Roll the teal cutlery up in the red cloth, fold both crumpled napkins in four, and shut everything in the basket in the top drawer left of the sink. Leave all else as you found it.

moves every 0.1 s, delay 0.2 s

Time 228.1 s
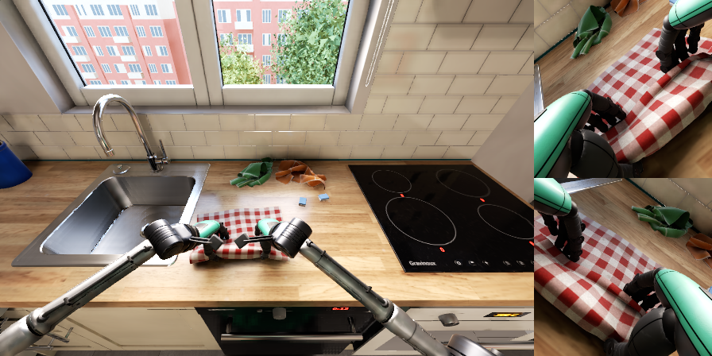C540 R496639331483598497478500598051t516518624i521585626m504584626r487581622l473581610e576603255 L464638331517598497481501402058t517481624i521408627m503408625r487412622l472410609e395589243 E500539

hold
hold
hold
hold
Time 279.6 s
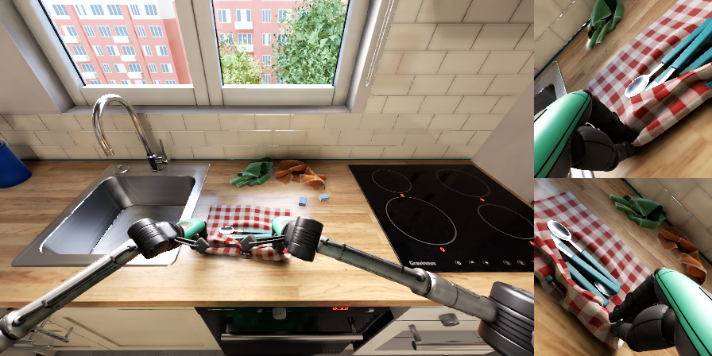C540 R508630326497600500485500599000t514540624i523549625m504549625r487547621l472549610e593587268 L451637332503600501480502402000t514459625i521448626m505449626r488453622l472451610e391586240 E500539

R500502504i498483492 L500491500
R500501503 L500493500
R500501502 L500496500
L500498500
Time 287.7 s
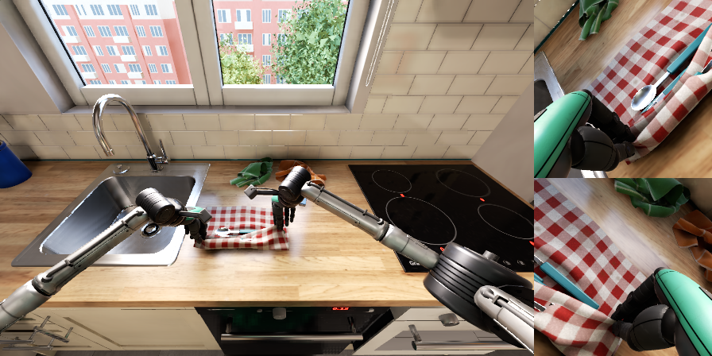C540 R509632346500596474486526596000t513541624i520551626m503550626r487547621l472549610e579583282 L449633337500598482480483404000t514459625i521448626m505449626r488453622l472451610e395586252 E500539

R500499498 L500500495503500500500
R500498495502500500500 L500500491505500499500
R501498492504500500500 L500500488506500498500
R501498491505500501500 L499501486507500498500
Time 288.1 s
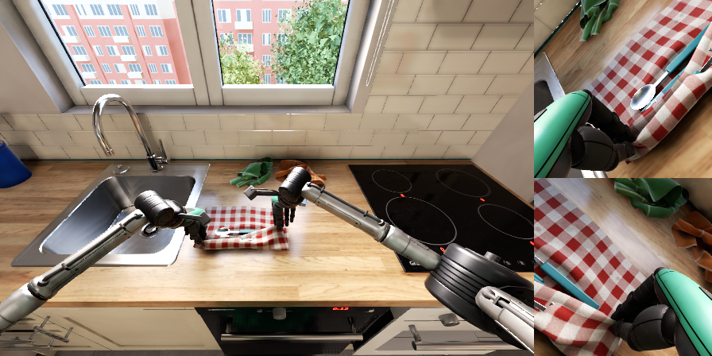C540 R509632346500597475486525596000t513541624i520551626m503550626r487547621l472549610e579583281 L449633335500599485480485403000t514459625i521448626m505449626r488453622l472451610e394586250 E500539

R500498490504500501500 L500501485508500498500
R500499491504500501500 L500502484509500498500
R500501490504500500500 L500502484509500498500
R500503489504500500500e509501493 L500504485509500498500
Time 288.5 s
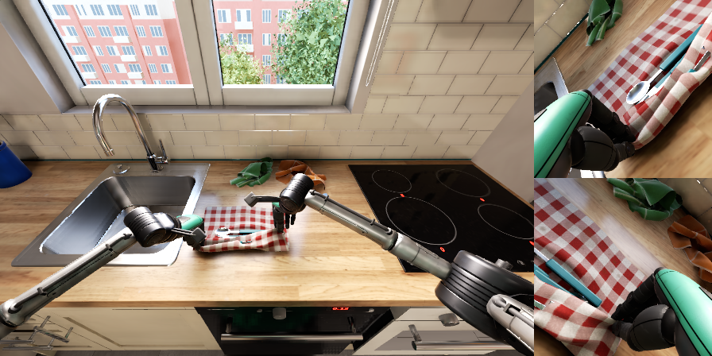C540 R509631343499598481486519597000t513541624i520551626m503550626r487547621l472549610e582584279 L449634330503600496480496402000t514459625i521448626m505449626r488453622l472451610e390584243 E500539

R500504489505500500500e510501493 L501504485509500498500
R500505489504500501500 L501504486509500498500
R501505490504500501500 L500504487508500499500
R501503493 L500503490506500499500
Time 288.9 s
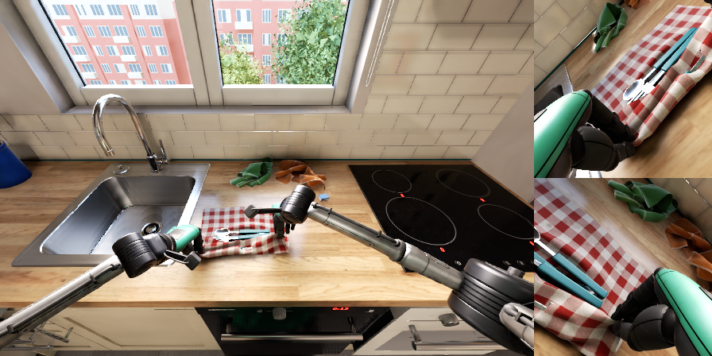C540 R509633339499599488486512598000t513541624i520551626m503550626r487547621l472549610e586585276 L450635325505599509480510403000t514459625i521448626m505449626r488453622l472451610e386581233 E500539

R500502495502500500500 L500502494504500499500
L501501497
R500501499
hold
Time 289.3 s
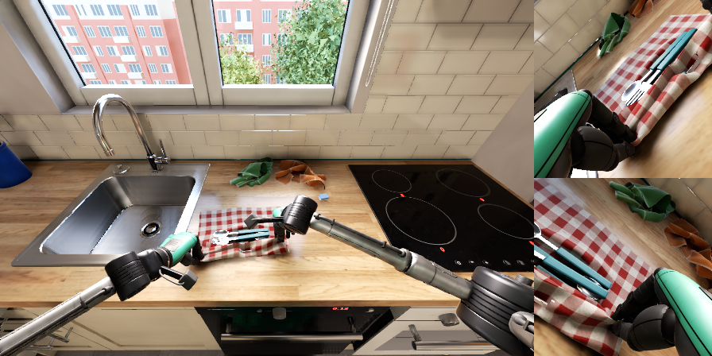C540 R509634336498600491486508599000t513541624i520551626m503550626r487547621l472549610e588586274 L450636322507598517480518404000t514459625i521448626m505449626r488453622l472451610e385580227 E500539

hold
hold
hold
hold
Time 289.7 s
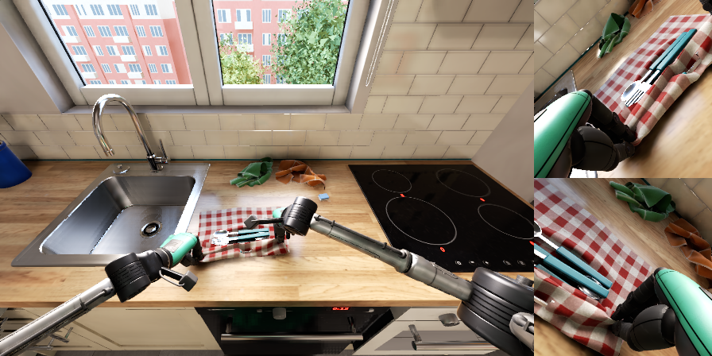C540 R509634336498600491486509599000t513541624i520551626m503550626r487547621l472549610e588586273 L450636321507598517480518404000t514459625i521448626m505449626r488453622l472451610e385580227 E500539

Rt505528487i499482492m501491495 Lt504470486m500509495
Rt504518492i500491496m501499497r500506501l499505501 Lt503481491i499509496m500502497r499494501l499495500
Rt502497498i501510501m501513499r499513501l498516501 Lt501502498i500491501m500489500r499484501l498487501
Rt501481500i500520500m501519501r499522501l500522500 Lt501517500i500483500m500481501r499477500l499479501
Rt501477501i499519500m501515500r500516500 Lt501520500i500483500m500485500r500483499l501485500
Ri500515499m500513500r502508499l501508499 Li500487499m500489500r501490499
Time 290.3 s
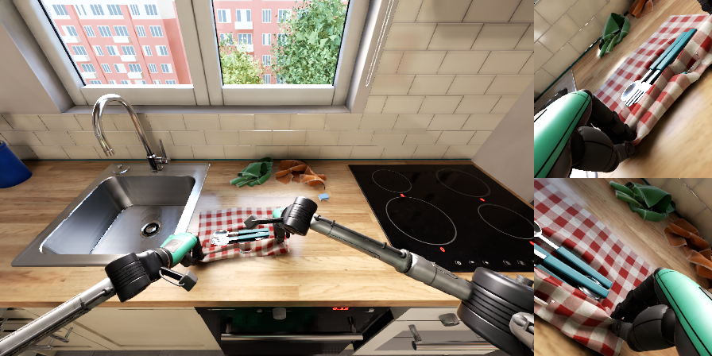C540 R509634336498600491486509599000t514542623i521553626m504553625r487553622l471555611e588586273 L450636321507598517480518404000t514459624i521446626m504446625r487447623l471445610e385580227 E500539

Rt500493500i500506499r501507499l501506499 Lt500506500i500495499l502495499
Rt500499500m500504500 Lm500498500
hold
hold
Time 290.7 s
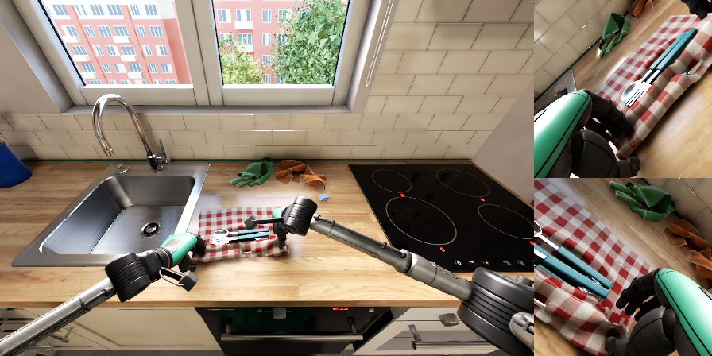C540 R509634336498600491486509599037t515520624i521573625m504572625r488569621l472572610e588586273 L450636321507598517480518404033t515478624i521429625m504429626r488429622l472430610e385580227 E500539

hold
hold
hold
hold
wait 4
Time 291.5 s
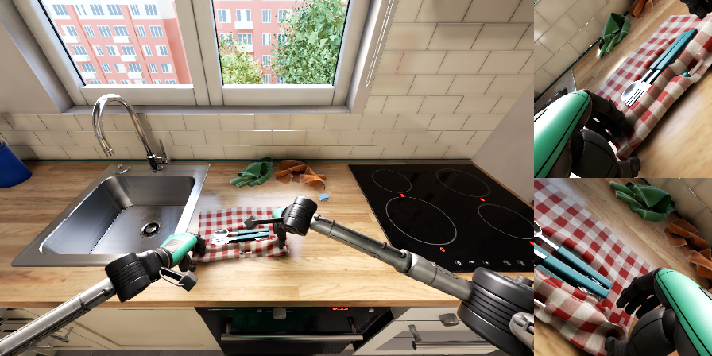C540 R509634336498600491486509599038t515520624i521573625m504573625r487574621l472576609e588586273 L450636321507598517480518404033t515477624i521429625m504429625r488429622l473427610e385580227 E500539

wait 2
R500496500 L499496500
R501492500 L499492500
R502485500 L498486500
R503481500 L497481501
R504480503501499501500 L497480505499501500500
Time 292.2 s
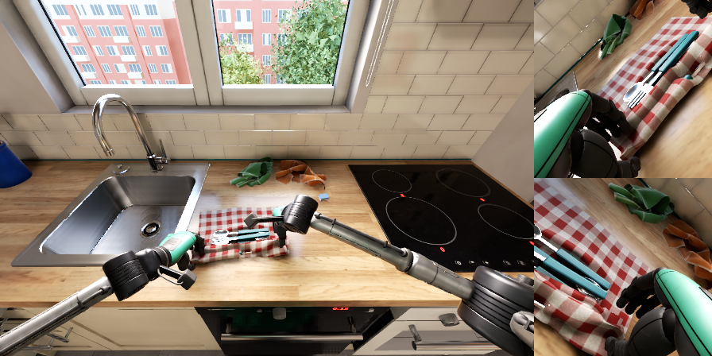C540 R509632336498600491486509599038t515520624i521573625m504573625r487574621l472576609e588586274 L449634321507598517480518404033t515477624i521429625m504429625r488429622l473427610e384579227 E500539

R505483506502498501500 L496482511499502500500
R506489511503497501500 L495487518499504500500
R507494514503495501500 L494492523498505501500
R508498516503495501500 L493496526498505501500
